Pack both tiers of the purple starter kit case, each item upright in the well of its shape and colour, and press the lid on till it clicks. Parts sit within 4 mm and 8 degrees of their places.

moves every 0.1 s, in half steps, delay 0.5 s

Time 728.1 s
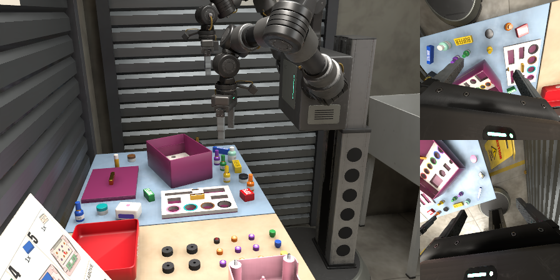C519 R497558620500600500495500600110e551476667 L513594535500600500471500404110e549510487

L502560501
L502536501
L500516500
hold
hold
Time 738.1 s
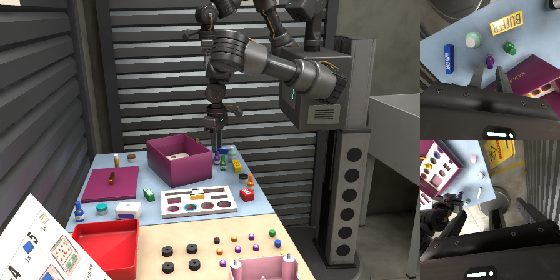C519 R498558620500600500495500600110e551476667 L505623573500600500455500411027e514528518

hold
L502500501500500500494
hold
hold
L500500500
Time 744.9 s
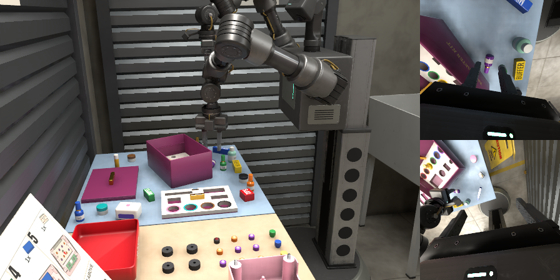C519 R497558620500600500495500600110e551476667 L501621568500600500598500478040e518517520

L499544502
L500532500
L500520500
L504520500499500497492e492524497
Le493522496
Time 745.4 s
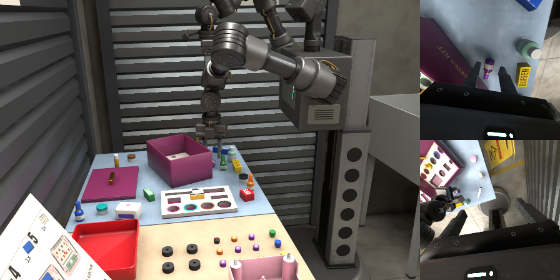C519 R497558620500600500495500600110e551476667 L501630569501600500598499478040e515523521

L507518500
L507518500500500493492
hold
L507518500501500491492
hold
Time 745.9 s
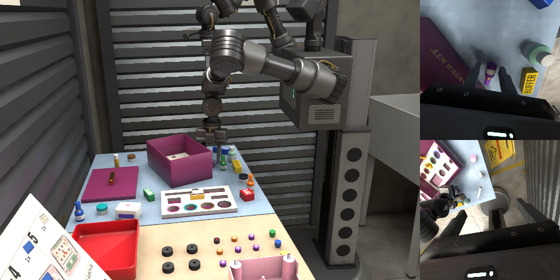C519 R498558621500600500495500600110e551476667 L500634569497600500598503479035e513528521

hold
hold
L508518498501500491492
hold
hold
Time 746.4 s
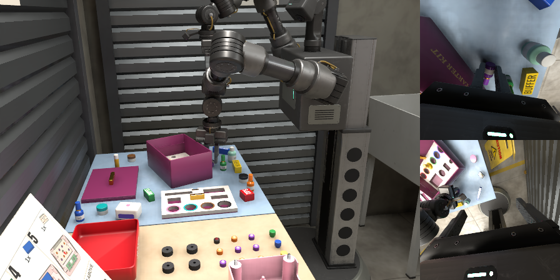C519 R498558621500600500495500600110e551476667 L500634569497600500598503479022e513528521

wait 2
L507502500
L507486500
L504460500500496496500
L501438503500490500500
L499444509500472500500
L497468512500452500500e506478509
L491488513498440499500
L490496515498434499500
L491500518500434500500
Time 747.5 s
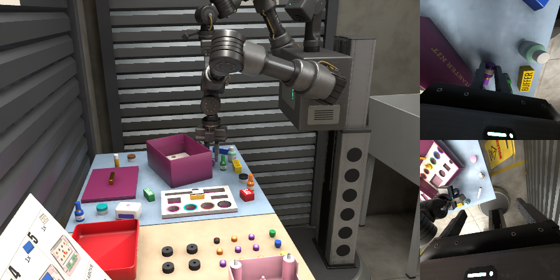C519 R497559620500600500495500600110e551476667 L500631569500600500598500480022e514526520

L493500519499432502500
L494500517499432502500
L494500517500432500500e494504513
L492500516502432501500
L492500516500434500500
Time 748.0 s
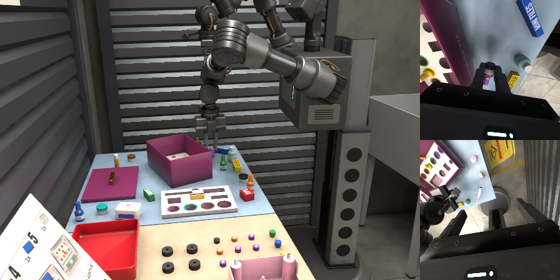C519 R497558620500600500495500600110e551476667 L499623572501600500598499520022e516522522

L494500517500434500500
L494500517500432500500
L492500516500432500500
L492500516500432500500e493506515
L494500517500434500500e494504517
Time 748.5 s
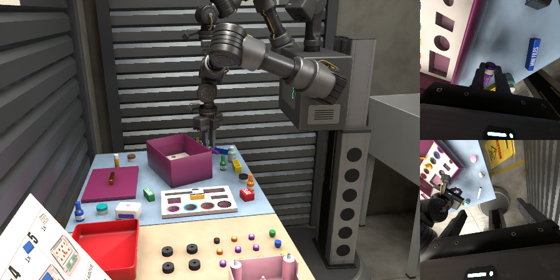C519 R497558620500600500495500600110e551476667 L497623576500600500569500572022e514523525

L494500517499432502500
L494500517500432500500
L492502516500434500500
L493508515500440500500
L495518511500450500500
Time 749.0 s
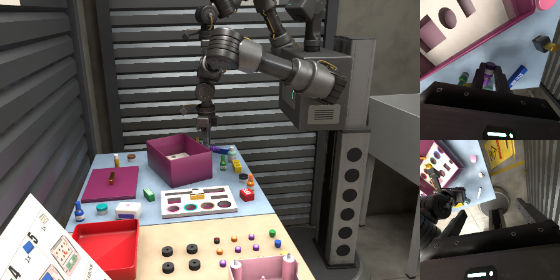C519 R497558620500600500495500600110e551476667 L495623580500600500517500599022e512526528

L497538508500468500500
L498552503500484500500
L500552500
L500538500e493522507
L500524500
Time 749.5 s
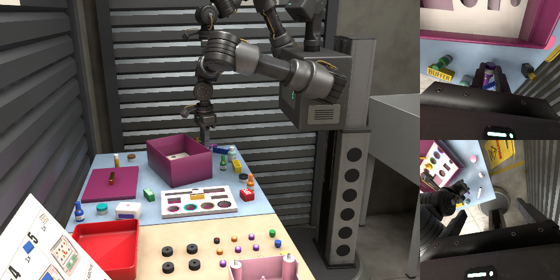C519 R497558620500600500495500600110e551476667 L493624585500600500460500592022e510529531

L502514501500500500514
L502516501
hold
hold
hold
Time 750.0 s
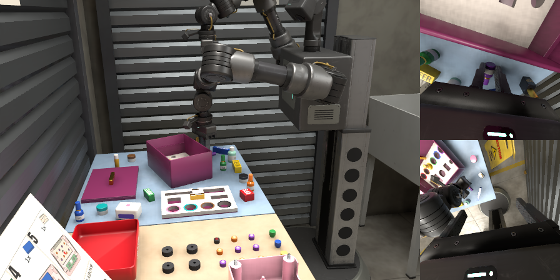C519 R497558620500600500495500600110e551476667 L493634586500600500446500584022e507537533

hold
hold
hold
L498488499
L498470499
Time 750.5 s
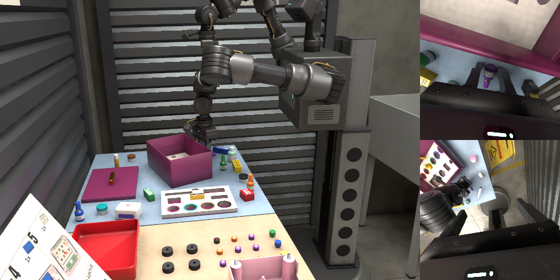C519 R497559620500600500495500600110e551476667 L493636586501600500446500584036e506539533

L500442500
L502422501
L500418500
L500428500
L500446500
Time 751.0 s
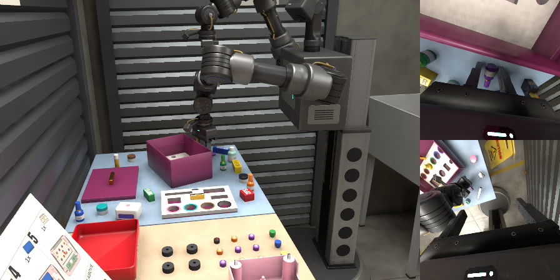C519 R497558620500600500495500600110e551476667 L493636586501600500446500584036e507538533

L500466500
L500484500
hold
hold
hold
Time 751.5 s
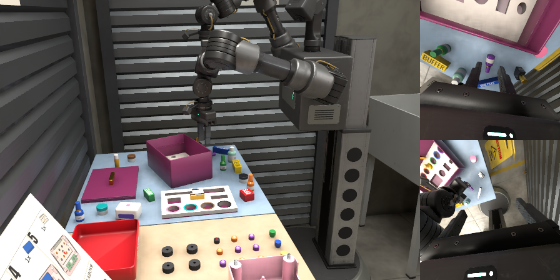C519 R498558620500600500495500600110e551476667 L493620586500600500446500584036e511527531

hold
Le508478510
Le518454521
Le524440530
Le525440535
Le527442539
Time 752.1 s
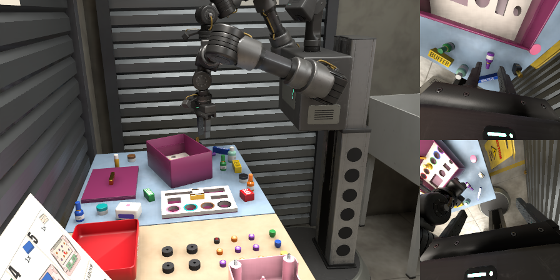C519 R497558620500600500495500600110e551476667 L493614586500600500446500584036e512524531

Le528444545
Le531448548
L502500501500500500494e529454552
L502500501499506502500e523468541
L503498502498516503500e514480526
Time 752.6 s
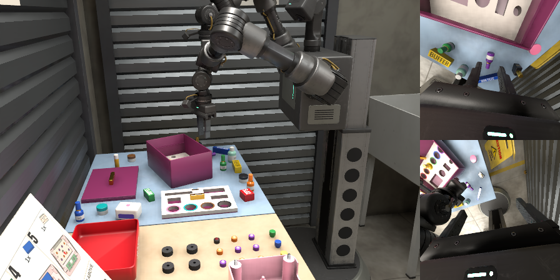C519 R498558620500600500495500600110e551476667 L493614586500600500446500584036e516513536

L505500503497536505500
L509500504493554507500
L513500506490568508500e517480540
L513498509487576509500
L514498511485578509500e514486538
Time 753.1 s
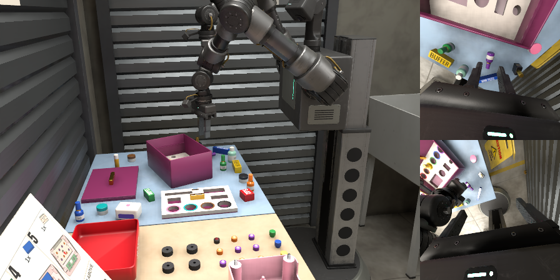C519 R498558621500600500495500600110e551476667 L493614586500600499449500586030e523501548

L515500510483578508500e498504511
L513500509482580505500e482520488
L512500508481580504500e473530480
L512498508479578503500e482520498
L515498510477578502500
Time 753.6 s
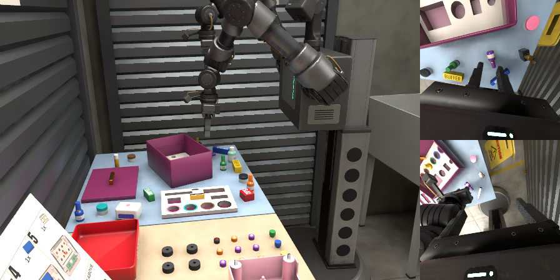C519 R498558621500600500495500600110e551476667 L496614587491599494500506600030e527497556

L515498510473576502500
L515498510473576502500
L513500509472576499500e506502539
L513500509469574497500e502506534
L513500509467574495500e499510535
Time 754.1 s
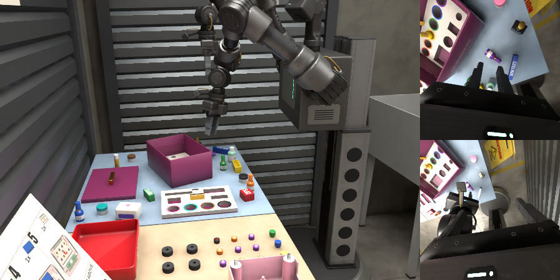C519 R497558620500600500495500600110e551476667 L499613589480597487562523575030e524501556

L515498510466574497500e499512535
L515498510464572496500e501510539
L515498510464570493500e496516536
L513498509460570491500e500514540
L513498509460570491500
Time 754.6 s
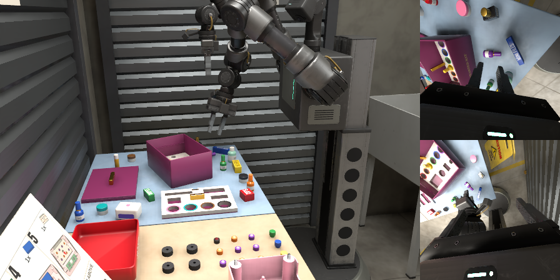C519 R497559620500600500495500600110e551476667 L503613592469593480593534513030e526500566

L513502509460564491500
L512506508465556492500e497526538
L508526505473542494500e474550529
L505548503483526496500e462568526
L502552501489512498500e469564525
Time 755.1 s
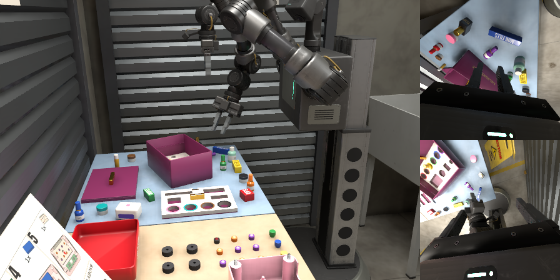C519 R498558620500600500495500600110e551476667 L506613594460588474584524452030e525503575

L500538500496504500500
L502522501
L503508499
hold
hold
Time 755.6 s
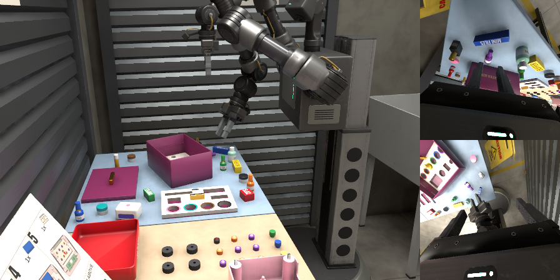C519 R497558620500600500495500600110e551476667 L509619596453583470555500416030e523512585

hold
hold
L495510497
L487522494
L480536490
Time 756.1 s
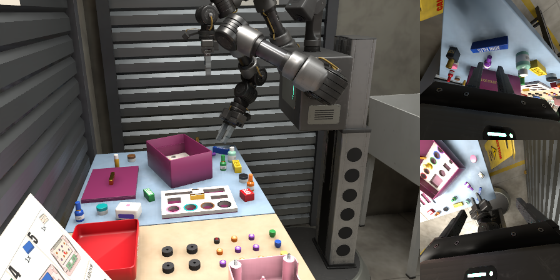C519 R498558620500600500495500600110e551476667 L509623596452582469554500416030e520518588

L477542488
L476540485
L480536487
L485526490
L492518495
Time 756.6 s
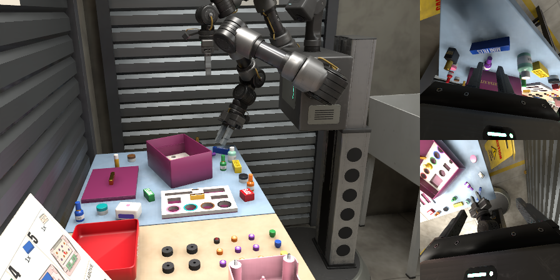C519 R498558620500600500495500600110e551476667 L507626595453582469554500416030e519520587

L495508497
hold
hold
L500500500500500500492
hold
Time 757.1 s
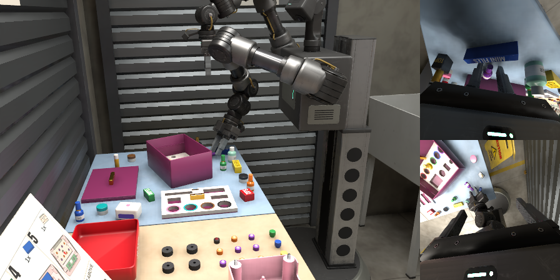C519 R497558620500600500495500600110e551476667 L502635592453582469554500416030e514529585

hold
L502498501500500500492
hold
L500500500500500500494
hold
hold
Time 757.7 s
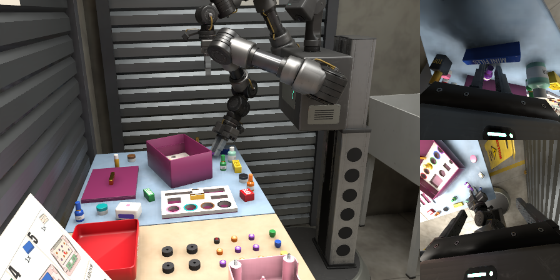C519 R497558620500600500495500600110e551476667 L501636592453582469554500416022e514530585

hold
L500500500500500500495
hold
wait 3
L500486500
L500470500
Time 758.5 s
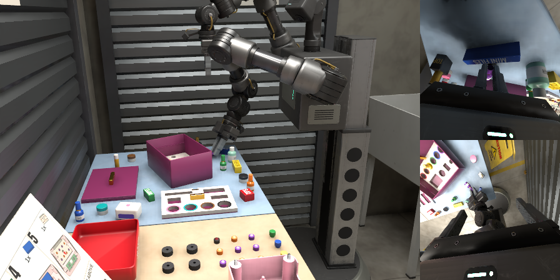C519 R498558620500600500495500600110e551476667 L501636592452582469554500416013e514530585

L500446500
L498430499504498500500
L498434499515492503500
L497450498527484506500
L493474496541476507500e497470427
L492492495551470509500e488486411
L492500495557466508500e483502401
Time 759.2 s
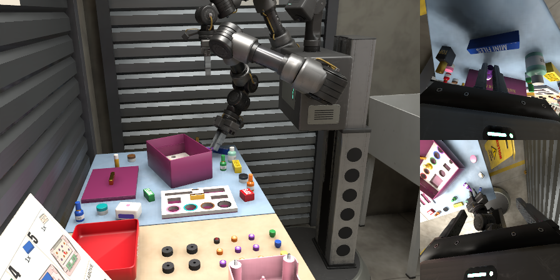C519 R497558620500600500495500600110e551476667 L501628592452583469554500416013e515525583

L493502496559466505500e483514394
L491500496558466502500
L492500495558466499500
L493498496557466496500
L493498496559466493500
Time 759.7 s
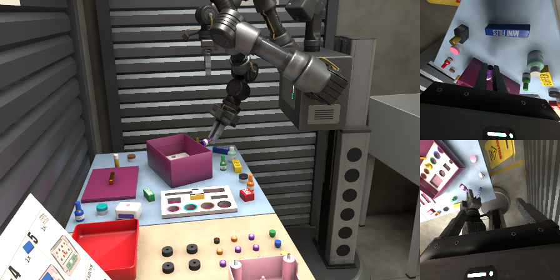C519 R498559621500600500495500600110e551476667 L500619591452587488568528432013e516514566

L492498497559468490500
L492498495557468489500e522572359
L493498496557470485500e535580361
L495496497559470483500e545588367
L493494496560472481500
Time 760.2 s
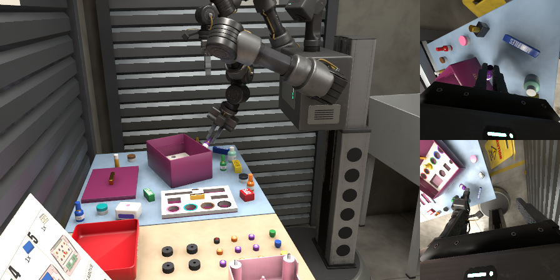C519 R497558620500600500495500600110e551476667 L498619590451586518582552477013e512520537

L493494496558474480500
L492494495555476478500
L493498496553478477500
L495512497544484480500
L497524498531490485500e537560465
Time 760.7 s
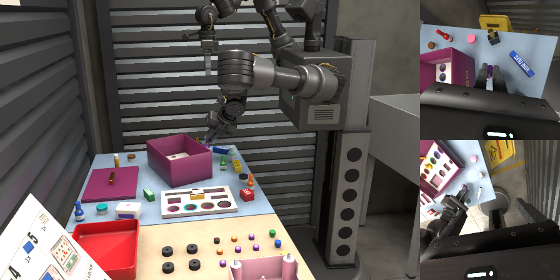C519 R497558620500600500495500600110e551476667 L496619589453577543588542521013e518538503

L498530499518494490500e520542484
L500530500e508528495
L502524501
L502514501500500500514
hold
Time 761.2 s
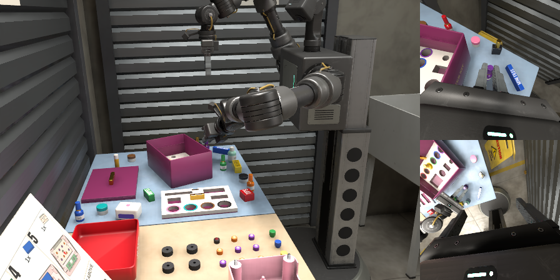C519 R498558620500600500495500600110e551476667 L494620588455559567585505552013e533561481

hold
hold
hold
hold
L505488492
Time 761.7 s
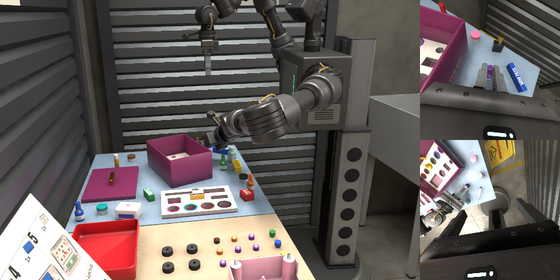C519 R498558620500600500495500600110e551476667 L494625588455557569584500554014e536568479

L511476483
L516462475
L520458473
L514468478497500498500
L505484492490500493500
L498498503480502487500
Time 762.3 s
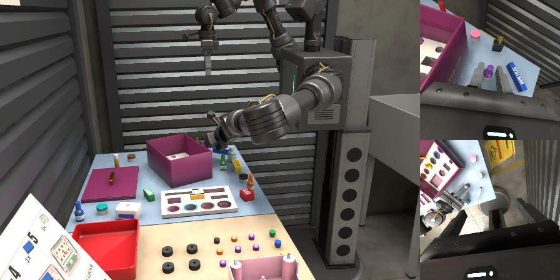C519 R497558620500600500495500600110e551476667 L495625587456557569584500554027e537568478

L495504511471502482500
L492506512466500478500e428410575
L493506510463498476500
L495506508461500475500
L495506508461500475500
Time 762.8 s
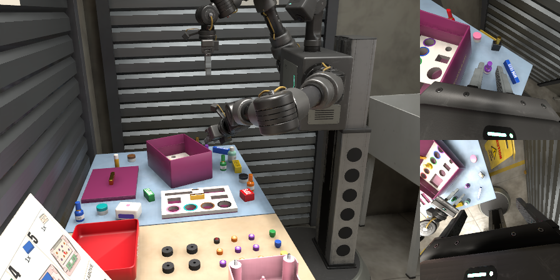C519 R498558620500600500495500600110e551476667 L498617582456560567584500554027e541560475

L493506507461500475500
L496504507461500475500
L496502507461500475500
L496502509463500476500
L495502508465500480500
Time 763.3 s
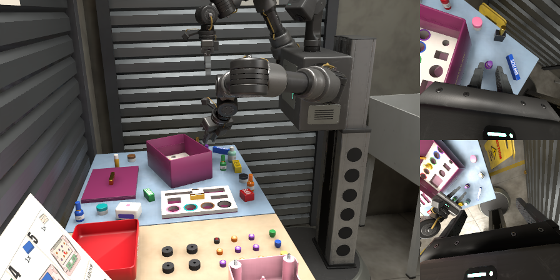C519 R498558620500600500495500600110e551476667 L497618584470583547584499554027e525540493

L497502505470500483500
L498500503480500487500
L499500502488500492500
L500500500495500497500e499492521
hold
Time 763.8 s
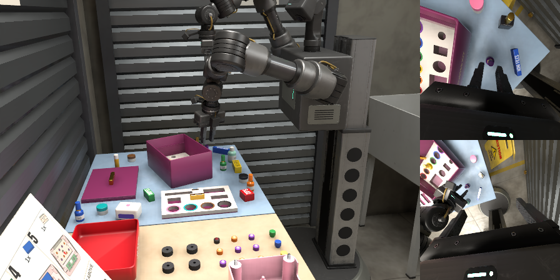C519 R498558620500600500495500600110e551476667 L495619586490598516584499554027e514526520

hold
hold
hold
R502510511500502500500
R504524524500506500500e486504525
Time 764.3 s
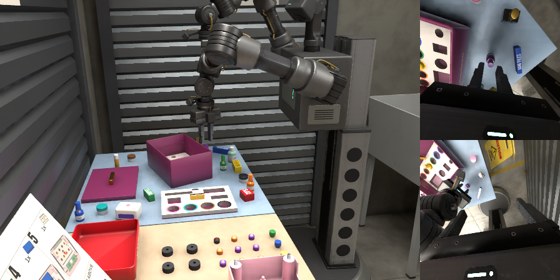C519 R497558620500600500495500600110e551476667 L495620587500600500584500554027e511523534

R507546545500514500500e466512552
R509564563500520500500e448522576
R512578577500522500500e438532593
R513584582500522500500e440538592
R514584581500524500500e444544587
R513582580500524500500e450548582
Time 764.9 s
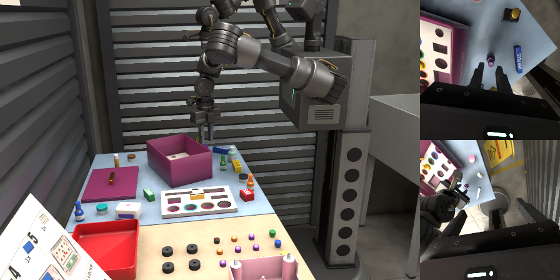C519 R498561622500600500497500600110e550476669 L495620587500600500584500554027e512523534

R513582580500524500500e452554581
R514582578501522498500e455560578
R512576570501520498500e455566573
R508566558500518500500e465560561
R506548539502512501500e478542538
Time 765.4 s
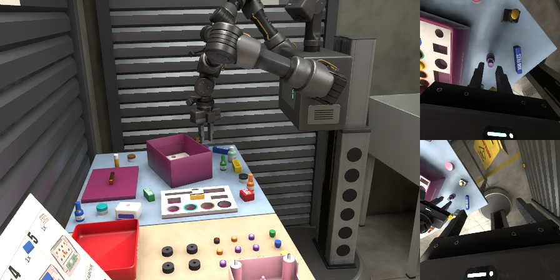C519 R501580641500600500516500599110e536484691 L495620587500600500584500554027e512523534

R505532522502506501500e489522517
R503514507
hold
hold
hold
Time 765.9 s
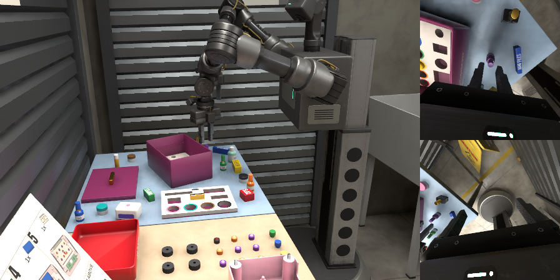C519 R504600659501600499534500594110e525499711 L495620587500600500584500554027e512523534

hold
L502510501
L502522501
L501532503
L501534503
L502528501
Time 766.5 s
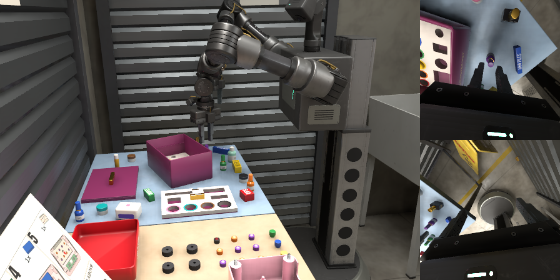C519 R504604662500600500537500593110e523502713 L495620587500600500584500554027e512523534

L501518498500500500492
L500508500
L500504500
L500502500
L500502500500500500492
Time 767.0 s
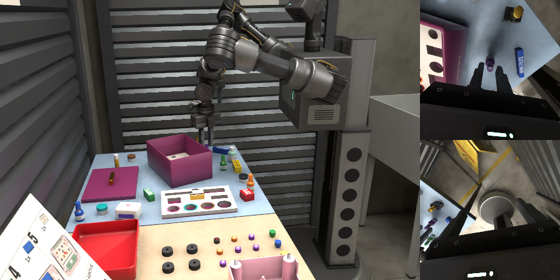C519 R504604662500600500537500593110e523502713 L495625587500600500584500554027e510527535

hold
L501500498500500500495
hold
L500500500500500500495
hold
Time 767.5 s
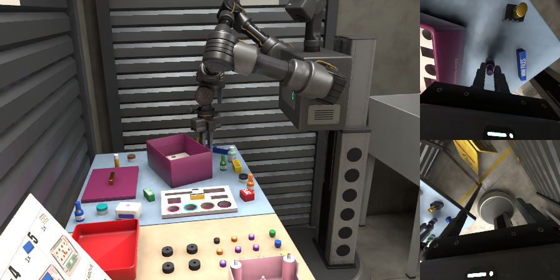C519 R504604662500600500537500593110e523502713 L495628587500600500584500554019e509529535

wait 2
L500486500
L500468500
L498436499
L494412498
L478400493e534432496
L461400487500502500500
L437416476500504500500
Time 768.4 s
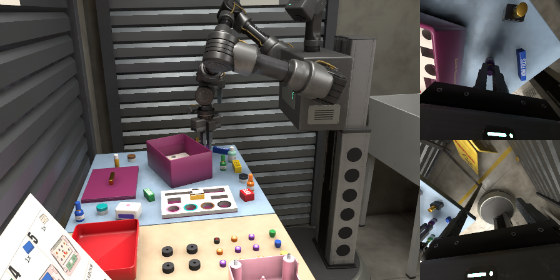C519 R504604662500600500537500593110e523502713 L495627587500600500584500554013e509529535

R500500500 L417438470
L402462463498504499500
L395480463
L393492462499504502500
L395500463
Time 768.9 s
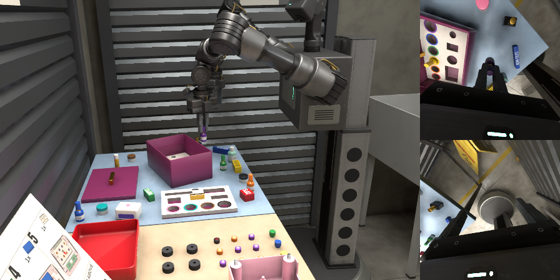C519 R504604662500600500537500593110e523502713 L491606586500600500584500554013e516515533

L408512465499504502500
L423520472499504502500
L450524482
L475522491
L493516496
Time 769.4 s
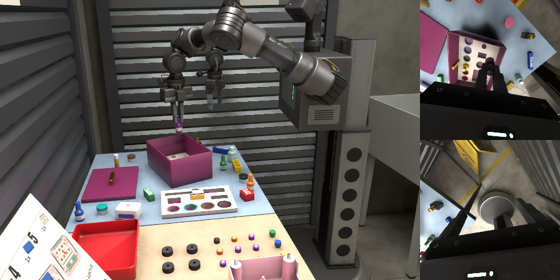C519 R504604662500600500537500593110e524502713 L467596577501600500586499551013e516513540

hold
hold
hold
hold
L499514502
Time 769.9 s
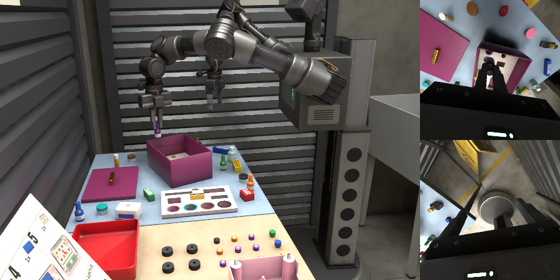C519 R504604662500600500537500593110e524502713 L450600571501600500587500549013e511521551

L499532502
L500554500
L500568500
L502570501
L502562501
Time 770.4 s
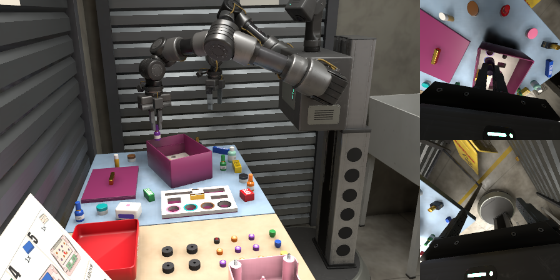C519 R504604662500600500537500593110e524502713 L450601571500600500587500549013e510522550

L500546500
L500534500e491528492
L500528500e491530492
L501528498e491534492
L501528498e493528496
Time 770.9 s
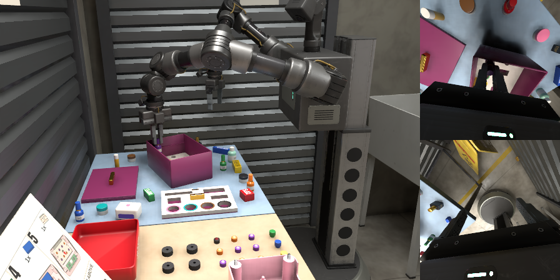C519 R504604662500600500537500593110e524502713 L450615572501600500587500549013e507530548

L500520500
L501512503
hold
hold
hold
